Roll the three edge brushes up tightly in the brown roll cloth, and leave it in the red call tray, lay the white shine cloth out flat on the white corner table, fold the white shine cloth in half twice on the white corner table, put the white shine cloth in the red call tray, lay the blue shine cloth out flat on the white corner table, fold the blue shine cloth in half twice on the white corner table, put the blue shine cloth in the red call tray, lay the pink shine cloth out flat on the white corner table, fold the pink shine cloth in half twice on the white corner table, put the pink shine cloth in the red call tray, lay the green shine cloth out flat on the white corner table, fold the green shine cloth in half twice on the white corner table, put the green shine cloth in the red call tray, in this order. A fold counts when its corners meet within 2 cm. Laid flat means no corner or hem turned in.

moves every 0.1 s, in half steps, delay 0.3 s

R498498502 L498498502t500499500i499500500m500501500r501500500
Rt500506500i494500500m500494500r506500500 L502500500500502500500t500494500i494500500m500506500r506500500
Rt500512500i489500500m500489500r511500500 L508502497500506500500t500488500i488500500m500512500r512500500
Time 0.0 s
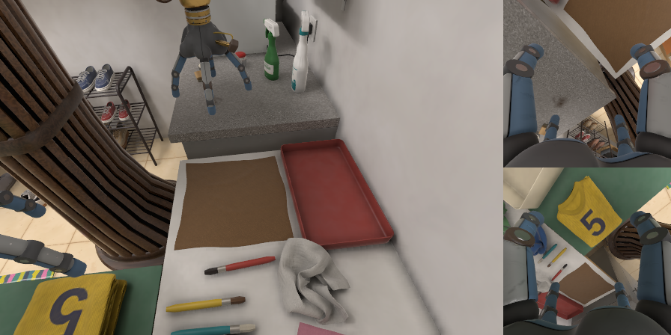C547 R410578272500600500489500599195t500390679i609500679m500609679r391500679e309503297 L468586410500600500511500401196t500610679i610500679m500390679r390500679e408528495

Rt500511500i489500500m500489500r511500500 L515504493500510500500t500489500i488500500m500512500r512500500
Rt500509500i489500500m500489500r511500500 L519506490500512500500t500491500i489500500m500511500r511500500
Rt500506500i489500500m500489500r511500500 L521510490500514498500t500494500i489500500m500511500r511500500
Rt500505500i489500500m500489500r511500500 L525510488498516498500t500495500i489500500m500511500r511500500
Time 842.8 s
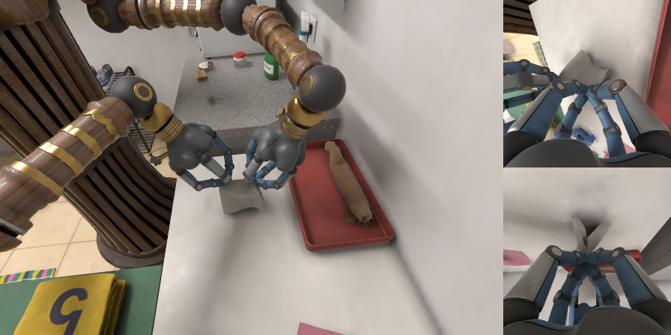C547 R479616346552586498564464568002t500487674i511501673m499508672r490498672e393559257 L500615346454589502565532569002t500510674i511502675m500489674r488503674e490544440

hold
hold
hold
hold
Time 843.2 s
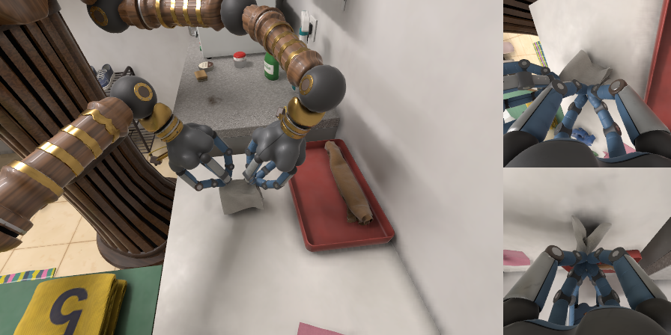C547 R479616346552586498564464568002t500487674i511501673m499508672r490498672e393559257 L500615346454589502565532569002t500510674i511502675m500489674r488503674e490544440

hold
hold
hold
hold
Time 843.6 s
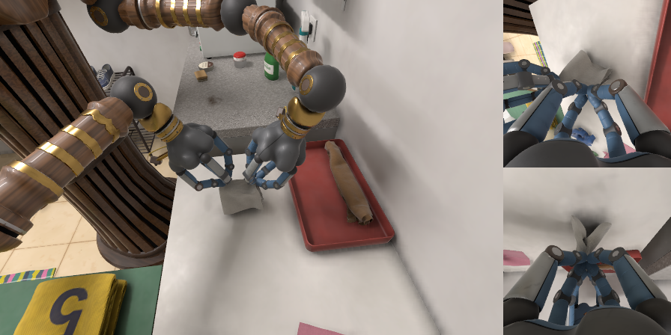C547 R479616346552586498564464568002t500487674i511501673m499508672r490498672e393559257 L500615346454589502565532569002t500510674i511502675m500489674r488503674e490544440

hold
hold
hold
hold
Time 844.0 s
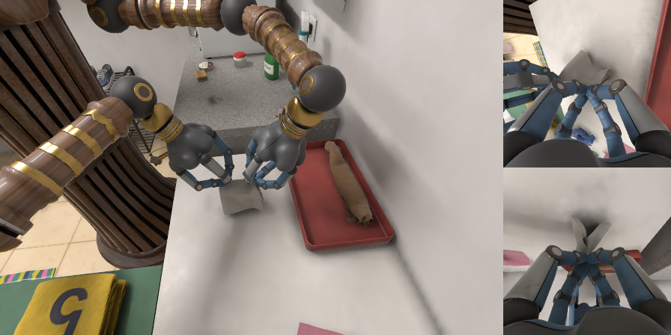C547 R479616346552586498564464568002t500487674i511501673m499508672r490498672e393559257 L500615346454589502565532569002t500510674i511502675m500489674r488503674e490544440

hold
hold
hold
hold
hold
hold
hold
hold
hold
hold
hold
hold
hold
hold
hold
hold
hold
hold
Rt500511494
hold
hold
Rr516502490
Rt500511493i482499489
hold
hold
hold
Rm501484490
hold
hold
Rt500512493
hold
hold
Ri481499488r517502489
hold
hold
hold
Rm501483489
hold
Rt500513492
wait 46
R500498498496500500500 L498498498494500500500
R499498492490500501500 L497496492490500499500
R499496488486500501500 L499496488488500499500
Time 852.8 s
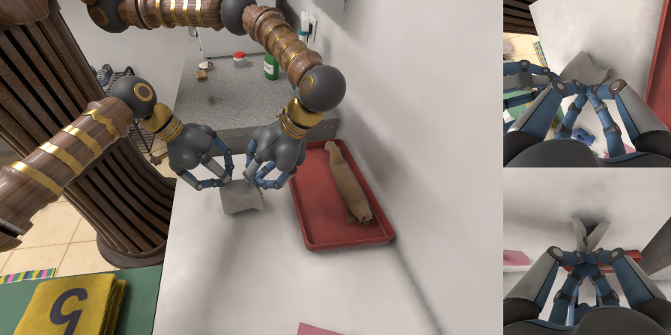C547 R479616346552586498564464568002t500487675i511501674m499508673r490498673e393559257 L500615346454589502565532569002t500510674i511502675m500489674r488503674e490544440

R499496484484500501500 L497496484484500501500
R498496478482500499500 L496496480480500502500
R496496476478500500500 L498496478478500500500
R496494476478500502500 L498494476478500500500e503512512
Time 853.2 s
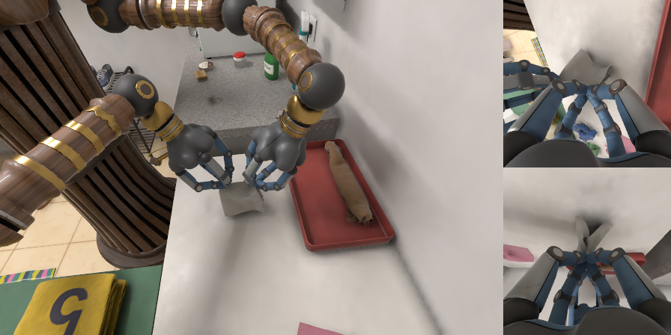C547 R479615343551585490564470571002t500487675i511501674m499508673r490498673e396555258 L500615342454589494565538565002t500510674i511502675m500489674r488503674e491546443

R498494476478500502500e521464510 L498494476478500502500
R498496474476502500500 L498494476476500502500
R498496474476502500500 L498496476476500500500
R498496478478500502500 L498498478478498500500
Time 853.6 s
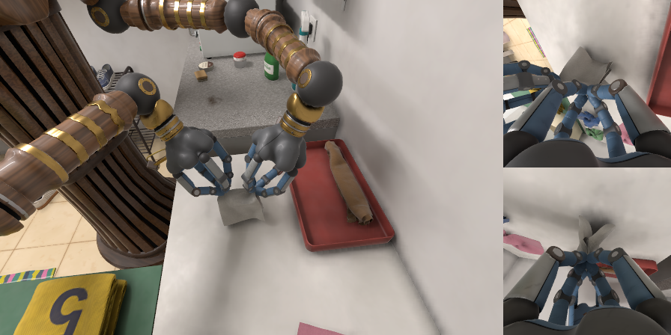C547 R479615337551583477563482575002t500487675i511501674m499508673r490498673e399549260 L499614336454586480565548558002t500510674i511502675m500489674r488503674e491548446

R498496478478500502500 L496496478478498502500
R499496482480500500500 L497496482480500502500
R497498488484500499500 L497496488484500499500m500520487
R497496490488502501500 L497498492486500501500
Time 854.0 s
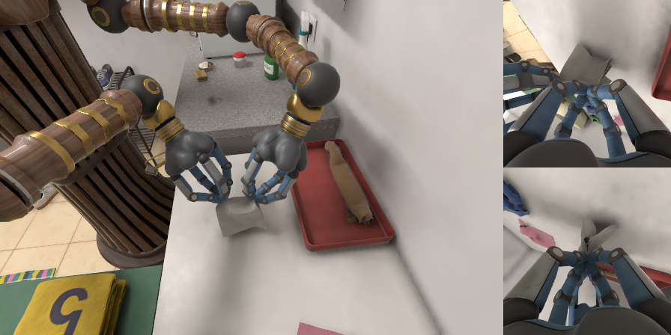C547 R479614330551578463564495577001t500487675i511501674m499508673r490498673e403543262 L499614329453582466565558549002t500510674i511502675m500489674r488503674e492554451

R498498496490502501500 L498498496490500501500
R498500504 L500500502494498500500
R499504510496500500500 L499504510494498500500
R499508516496500500500 L497508518
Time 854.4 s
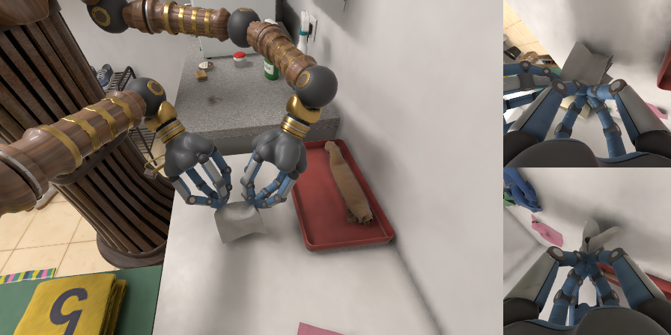C547 R479614327550574455564503577001t500487675i511501674m499508673r490498673e407540264 L499613327453578458565563543002t500510674i511502675m500489674r488503674e492558453

R500512522496500500500 L500510522496500500500
R500514526496500500500e530508522 L500512526e501510518
R498516528e530506524 L500516528498500500500e500510524
R498516530i481499487e532494528 L498518528
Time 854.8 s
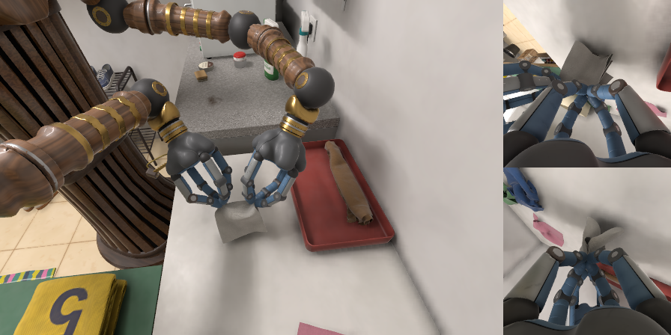C547 R479616330550573453564505577001t500487675i511501674m499508673r490498673e411542267 L499615329453576455565564541002t500510674i511502675m500489674r488503674e492561458

R498518528e532476528 L498518528
R500518526e528486524 L500518526
R500520526 L500520526
R498526528504500500500 L498526528504500500500
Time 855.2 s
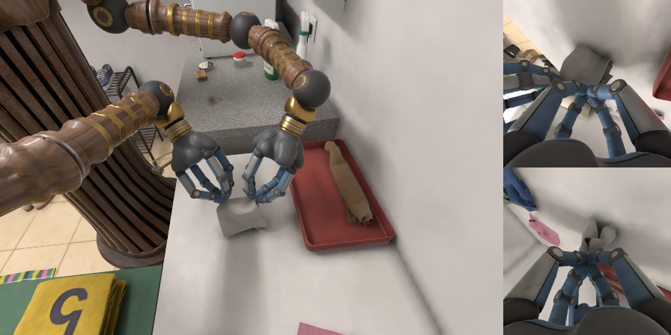C547 R479620336550572452564506577001t500487675i511501674m499508673r490498673e418540273 L499619335453576455565564541002t500510674i511502675m500489674r488503674e492563464

R498524526 L498524526
R498520522504500500500 L500520522504500500500
R499514518 L499516516504502500500
R499508508 L497506508
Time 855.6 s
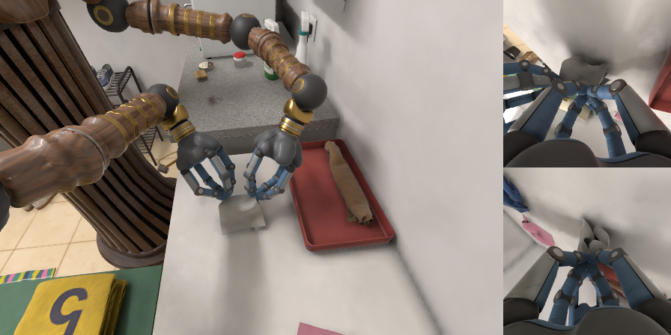C547 R479625341550573453564505577001t500487675i511501674m499508673r490498673e422544278 L500625341453577456565564542002t500510674i511502675m500489674r488503674e492566469

hold
R496498500502498500500 L498498502
hold
R498498502500500500500
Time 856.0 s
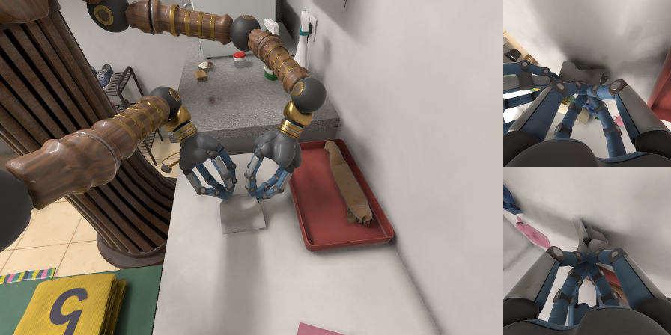C547 R479627344550573454564504577001t500487675i511501674m499508673r490498673e424546279 L500627343453577457565563542002t500510674i511502675m500489674r488503674e492567469

hold
hold
hold
R498502506 L498502506
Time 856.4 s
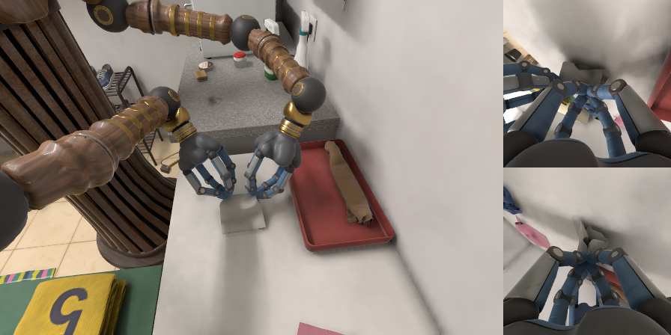C547 R479627344551574455564503577001t500487675i511501674m499508673r490498673e423546279 L500627343453577457565563543002t500510674i511502675m500489674r488503674e492567469

R499508512502500500500 L497506512502498500500
R499512518 L497512518
R500514522502500500500 L500514522504500500500
R498516526504502500500e513516517 L500516526504500500500e501500510
R498518526504502500500 L500518528504498500500
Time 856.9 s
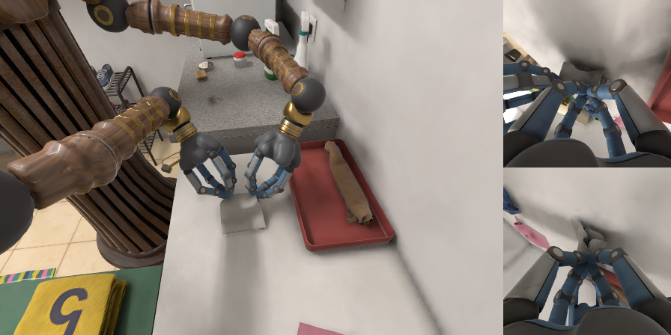C547 R479629345551574456564503577001t500487675i511501674m499508673r490498673e425548280 L500628345453578458565563544002t500510674i511502675m500489674r488503674e492567471

R500516526504500500500 L500516526504500500500
R500514526504500500500 L498514524504500500500
R498512524506500500500 L498514524506500500500
R498512522506500500500 L498512524506500500500
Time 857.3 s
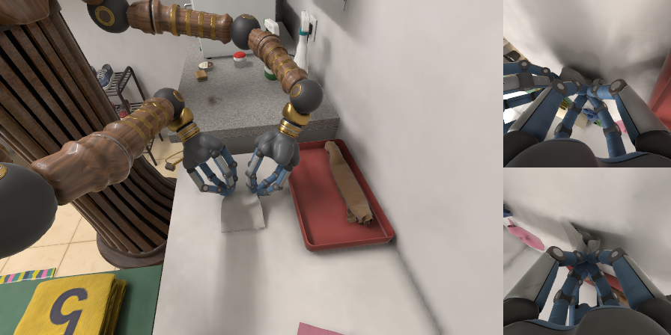C547 R480633351550575457564501577001t500487675i511501674m499508673r490498673e428552284 L500632350454579460564561546002t500510674i511502675m500489674r488503674e492568475

R498512522506500500500 L498510522506500500500
R498512522506498500500 L500510520506500500500
R500510522506498500500 L500510520506500500500
R500510522506500500500 L500510522508500499500e502492498
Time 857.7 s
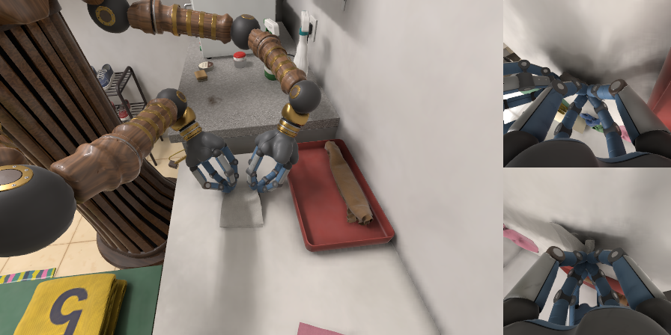C547 R480636356550577460565498576001t500487675i511501674m499508673r490498673e429556286 L500636356454580463565559548002t500510674i511502675m500489674r488503674e491568478

R498508520506500500500 L500508520e502494498
R497508518506500500500 L497506518506500500500e500498500
R497508518506500500500 L497506518506500502500e500500498
R497506518506500500500 L499506518
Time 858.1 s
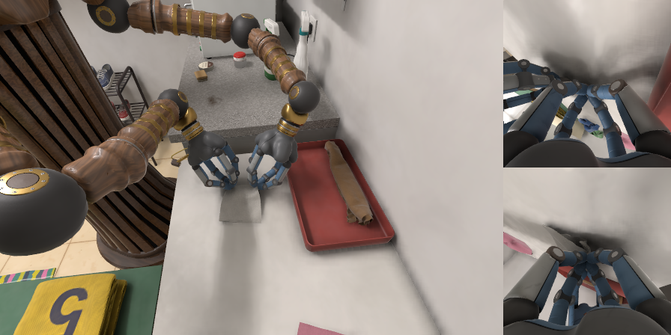C547 R480639361550578463564494576001t500487675i511501674m499508673r490498673e430559288 L500638360454582467565557551002t500510674i511502675m500489674r488503674e491567480

R499504518 L499506518504500500500
R499504518504500500500e507504511 L497506518506500500500
R497504516504500500500 L499504516
R497502514504500500500 L499502514504502500500
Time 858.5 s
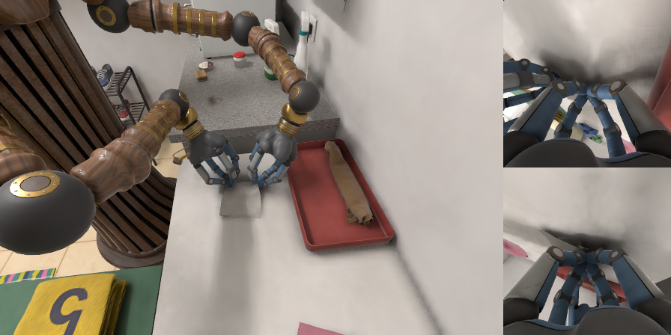C547 R480640365550580467564491576001t500487675i511501674m499508673r490498673e431561289 L500640364453583469564556553002t500510674i511502675m500489674r488503674e491567481

R499502512 L499502512
R499502508502500500500 L499500508502500500500
L498500504
hold
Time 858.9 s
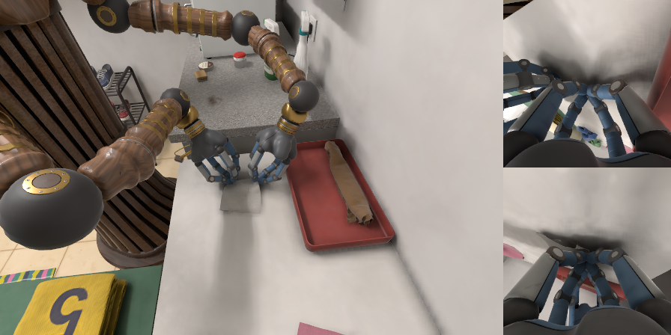C547 R480641369550580468564489576001t500487675i511501674m499508673r490498673e432562291 L501641368453584472565554554002t500510674i511502675m500489674r488503674e491566482

hold
hold
hold
hold
L498498498
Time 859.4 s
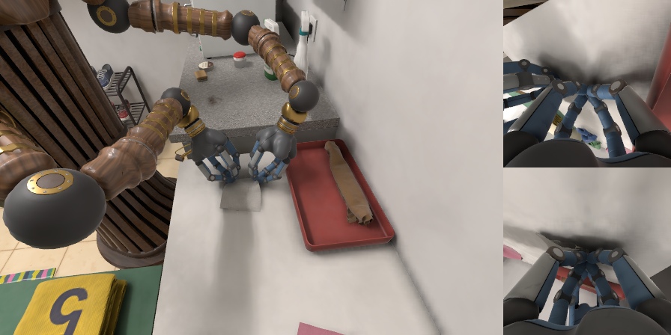C547 R480642370550581469564489576001t500487675i511501674m499508673r490498673e432563291 L501641369453584473564553555002t500510674i511502675m500489674r488503674e491566483

hold
R498500498
hold
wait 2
R498498500
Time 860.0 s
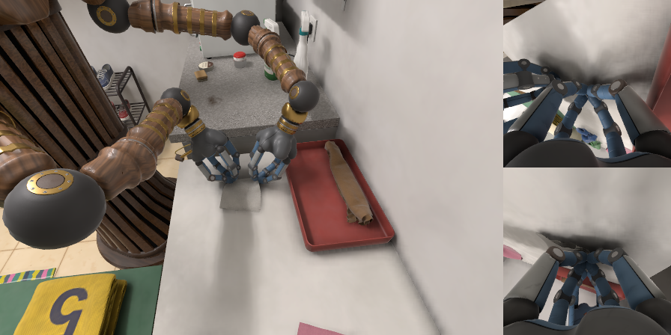C547 R480642369550581469564489576001t500487675i511501674m499508673r490498673e432563291 L501641369453584473564553555002t500510674i511502675m500489674r488503674e491566482

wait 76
R496492500504500500500 L496492500504500498500
R496486500506500500500 L496484498506500498500
R494480498508498499500 L496478498508500497500e506476479
R494476496510498499500 L494476498510500499500e506470477
R494474498514500499500 L494474498512500499500
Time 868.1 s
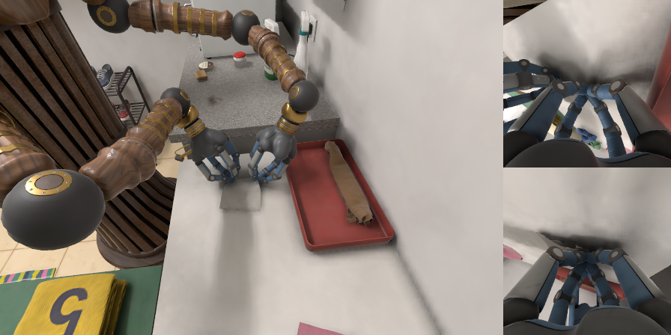C547 R480641370550581470564487575001t500487675i511501674m499508673r490498673e431563289 L500641369454585474565552556002t500510674i511502675m500489674r488503674e492565482

R494472498514500499500 L494470498514500497500
R494470498514500499500 L494470498516500497500
R492470499516500499500 L494470498516500499500
R492472499518500499500e467494467 L492472499516500499500
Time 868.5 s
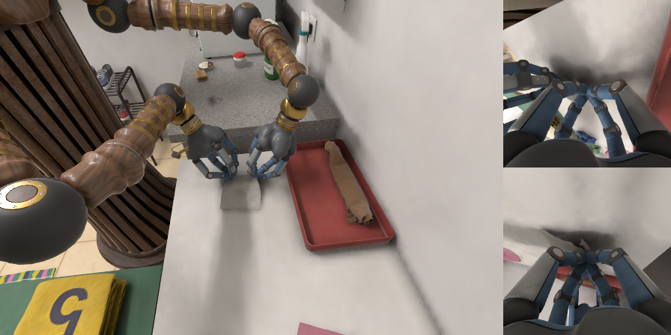C547 R479636370551583478564481574001t500487675i511501674m499508673r490498673e426561283 L500636369455587481565547560002t500510674i511502675m500489674r488503674e493558478

R494472498518498499500e463496463 L492472499516500499500
R492472499518498499500 L492472499518500497500
R492472499520500500500 L492472499520500496500
R492472501522500500500 L490472499522500498500
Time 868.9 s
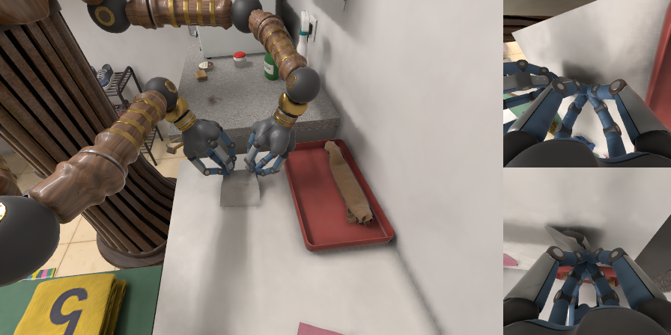C547 R478630370552585488564471572001t500487675i511501674m499508673r490498673e419561276 L499629369457590491566538565002t500510674i511502675m500489674r488503674e494551471

R490474499524500498500 L490472501524500498500
R490474499526500498500 L490472501526502498500e493464438
R490474501526500500500 L490472499528502498500
R490474501526500500500 L490474499528500496500
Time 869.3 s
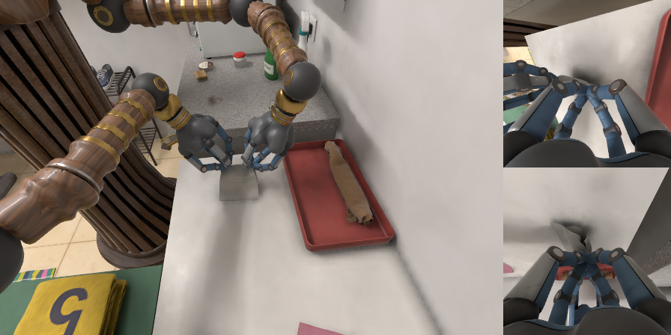C547 R476624370552586502564460566001t500487675i511501674m499508673r490498673e409564268 L497624369458591505566527570002t500510674i511502675m500489674r488503674e494544462

R490478503528498498500e435528469 L490480503528500496500
R490482505526498498500 L490482503526500498500
R490484503526500498500 L490486503526502498500
R492488505526500500500 L490490505526502498500
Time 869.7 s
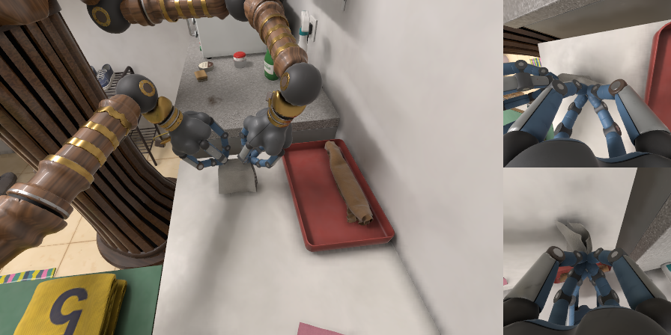C547 R474618370552583518563448557001t500487675i511501674m499508673r490498673e397569261 L495618369460589523567510574002t500510674i511502675m500489674r488503674e492537450

R492492505524500500500 L490492505524502498500e481486439
R492494505524500498500 L491494507526502498500e476478432
R491494507526500498500 L493492507526502496500e474480430
R491494507526498498500 L491494507526500496500e473486434
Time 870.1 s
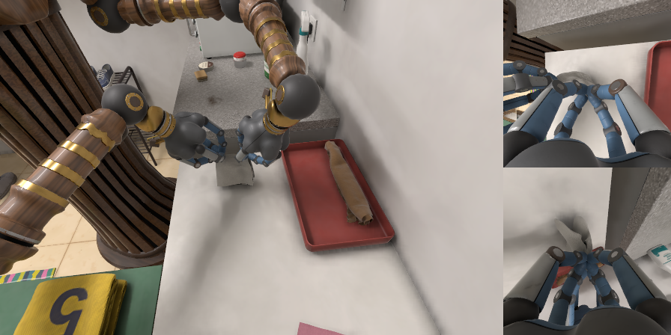C547 R473615371552578534563437546001t500487675i511501674m499508673r490498673e385577257 L494615370461583540567495574002t500510674i511502675m500489674r488503675e489535438

R493494509526498498500 L493494507524500498500
R493494509524500500500 L493496507522502498500
R495496508520500500500 L493498509520502498500e478510456
R494496506514500499500 L495498508516502499500e476496454
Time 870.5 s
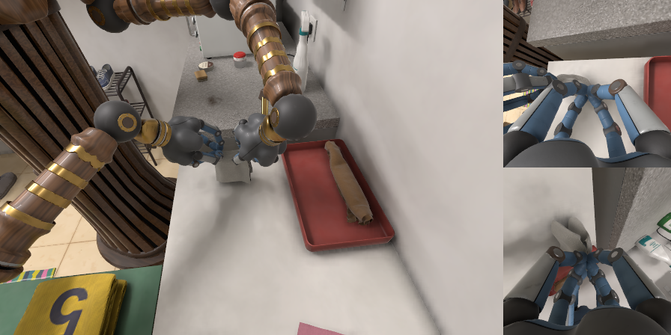C547 R471614373553569549562429533001t500487675i511501674m499508673r490498673e372587257 L492614371463574556567480571002t500510674i511502675m500489674r488503675e484531425

R494496506510500499500 L496496506512500499500e477492462
R496498504506500500500
L498498502
hold
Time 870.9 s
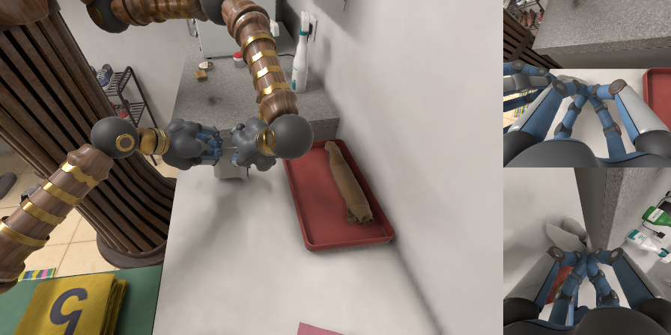C547 R470613374553562557562425523001t500487675i511501674m499508673r490498673e366593257 L491613373464566566567470567002t500510674i511502675m500489674r488503675e480530418

hold
hold
hold
R498498504 L498498504
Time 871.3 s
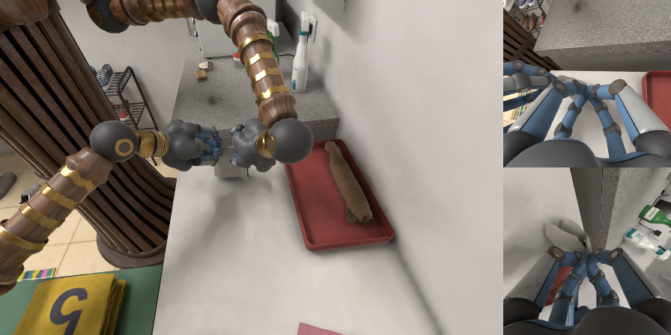C547 R470613374553561559562425522001t500487675i511501674m499508673r490498673e365593258 L491613373464565567567469567002t500510674i511502675m500489674r488503675e479530417

L498498506
hold
hold
hold
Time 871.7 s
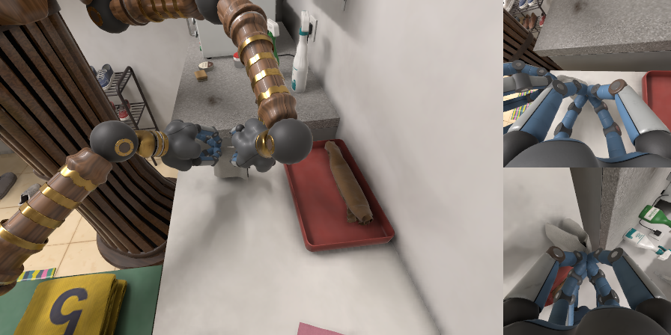C547 R470613374553561559562425522001t500487675i511501674m499508673r490498673e365594258 L491613373464565567567469567002t500510674i511502675m500489674r488503675e479530417

hold
hold
hold
hold
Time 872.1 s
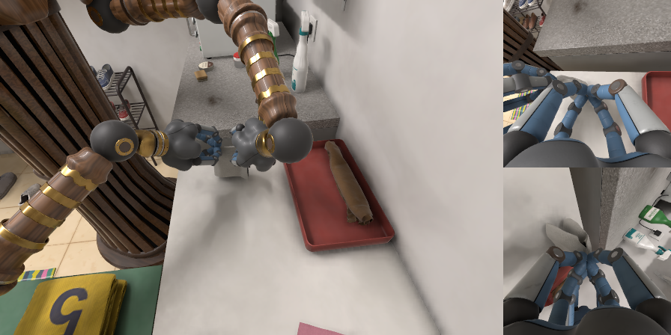C547 R470613374553561559562425522001t500487675i511501674m499508673r490498673e366594258 L491613373464565567567469567002t500510674i511502675m500489674r488503675e479530417

hold
hold
hold
hold
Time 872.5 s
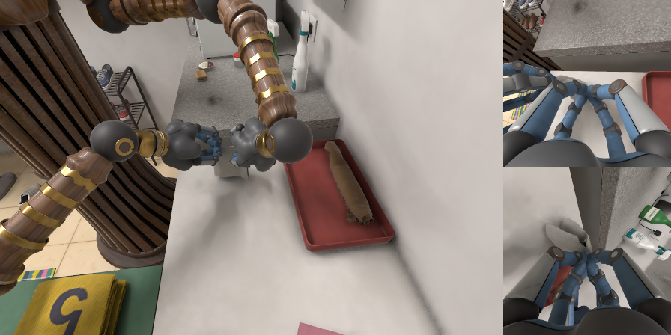C547 R470613374553561559562425522001t500487675i511501674m499508673r490498673e366594258 L491613373464565567567469567002t500510674i511502675m500489674r488503675e479530417

hold
R498502500 L498502498
R498506496498500500500 L498506494498502500500
R497510492496500500500 L499510492496502500500
R499510488496500500500 L499510490
R499510488496500500500 L499510488496500498500
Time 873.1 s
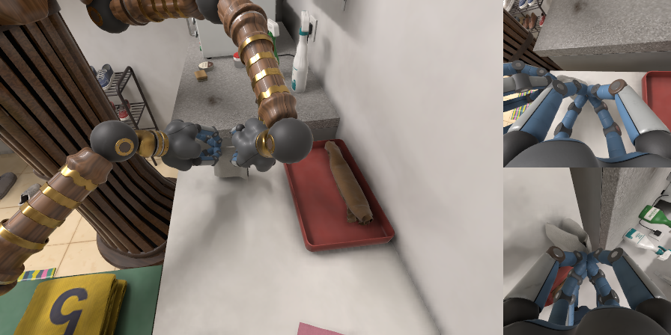C547 R470613374553561558562425522001t500487675i511501674m499508673r490498673e365594257 L491613373464565567567469567002t500510674i511502675m500489674r488503675e479531417

R499510488496500500500 L499508486496500498500
R497508486494500500500 L499506486494500500500
R497506482494500500500 L497506484494502500500
R498504480494500500500 L496504480494502500500
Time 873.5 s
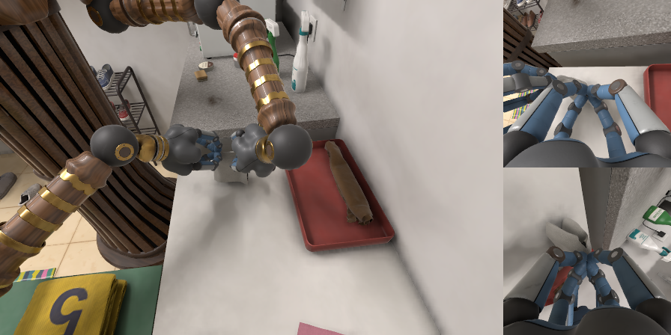C547 R470616371553563557562426524001t500487675i511501674m499508673r490498673e363593257 L491616369464567565568471567002t500510674i511502675m500489674r488503675e478533415

R498504478494500500500 L496504478494500498500e488512477
R498504476492500501500 L498504478492498499500e490510479
R498506478492500499500 L498504478492500501500e488514479
R498508480494500498500 L498508480494500500500
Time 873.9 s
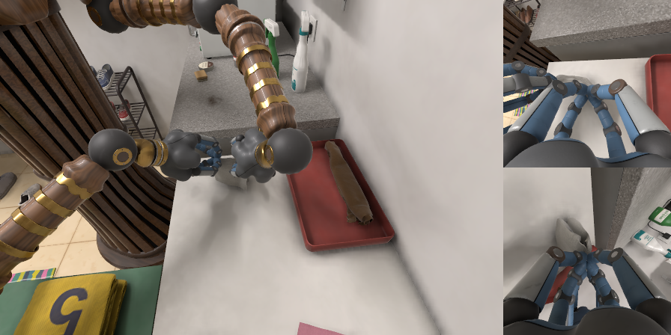C547 R470617366553565554563427527001t500487675i511501674m499508673r490498673e361590255 L491618365464569563568474568002t500510674i511502675m500489674r488503675e477535412

R498510478494500500500 L498510480494500498500
R498510478494500500500e491480491 L498510480492500499500
R498512480494500500500e491484493 L496512480492500501500
R496514480492500501500 L496514480494500500500
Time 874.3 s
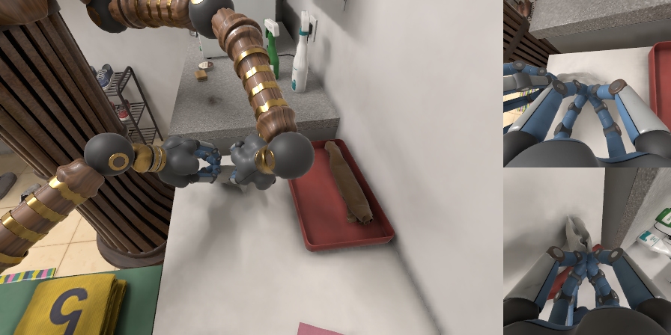C547 R470619361553568551562428530001t500487675i511501674m499508673r490498673e358587254 L491620359464572559568477570002t500510674i511502675m500489674r488503675e475537409

R496516480492500501500 L496516480494500498500
R498518480494500500500 L497518482492500499500
R498518480494500500500 L497518482492500501500
R499520482492500501500 L499518482492500501500
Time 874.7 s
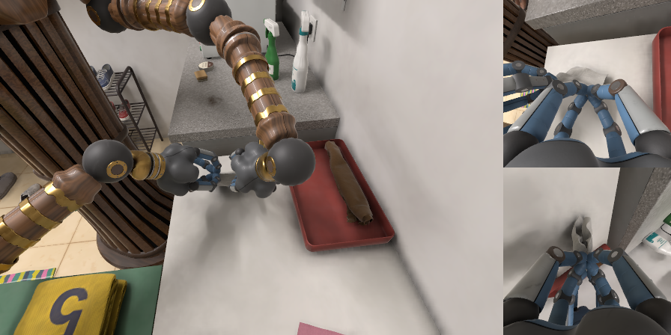C547 R470623355553570547562430534001t500487675i511501674m499508673r490498673e356585252 L491623354464575556568480571002t500510674i511502675m500489674r488503675e473540406

R499520482490500501500 L499520482492500499500
R499520482492500501500 L497522484492500499500
R497522484492500501500 L497522486490500499500
R497522486492500501500 L497520484490500499500
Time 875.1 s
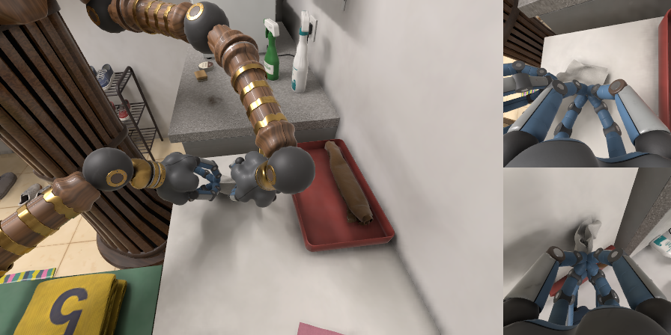C547 R470628350553573544563432538001t500487675i511501674m499508673r490498673e354584252 L491627349464578551568484572002t500510674i511502675m500489674r488503675e472544403

R499520486492502501500 L499520486492500501500
R499520484490502501500 L499522486492500501500e484522479
R499522484490500501500 L497522486490500499500
R497520484492500499500 L497516486490500499500
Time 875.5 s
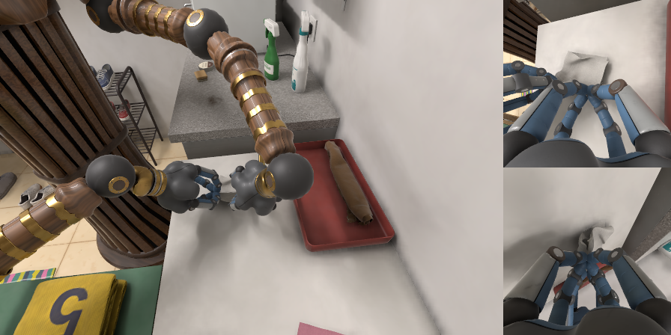C547 R469633346553575540563434542001t500487675i511501674m499508673r490498673e353584252 L490633345464581546568489572002t500510674i511502675m500489674r488503675e471547402

R497516486492500499500 L497514488492500501500
R497514486492500501500 L497512486494500500500
R499512484494500500500 L499512486494500498500
R499510484494500500500 L497512486494500498500
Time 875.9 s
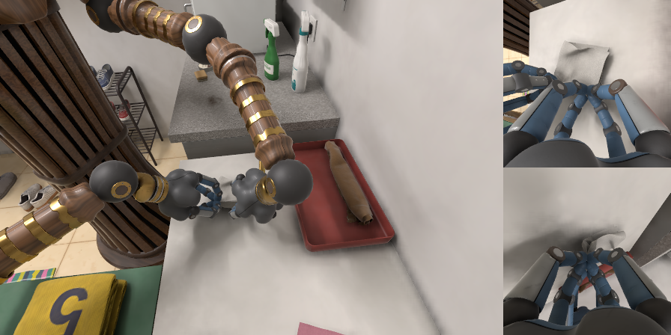C547 R469638342553577535563437545001t500487675i511501674m499508673r490498673e352584252 L490638341464583542568493573002t500510674i511502675m500489674r488503675e470549401

R497508486 L497508488494500500500
R497506490496500500500 L497506490494500500500
R497504492496500500500 L498504494
hold
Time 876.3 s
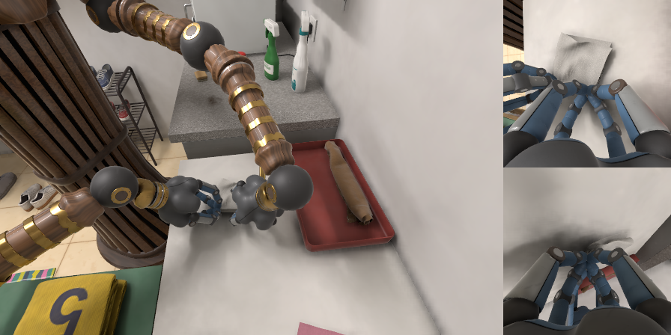C547 R469641338553579531563439548001t500487675i511501674m499508673r490498673e351583251 L490641337463585538568496573002t500510674i511502675m500489674r488503675e468552399

L498500502
hold
hold
hold
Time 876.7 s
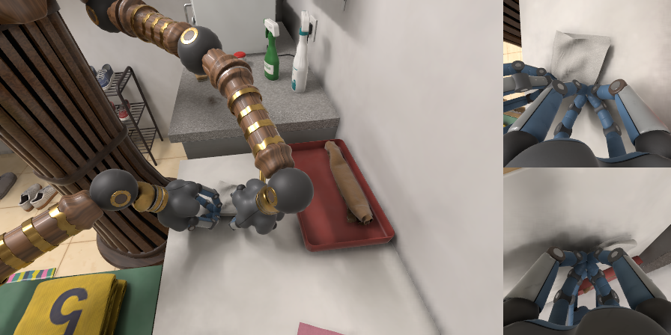C547 R469642336553580530563440549001t500488675i511501674m499508673r490498673e350583251 L490642335463586537568498573002t500510674i511502675m501489674r488503674e467553398

hold
hold
L498498506
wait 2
L496498504
hold
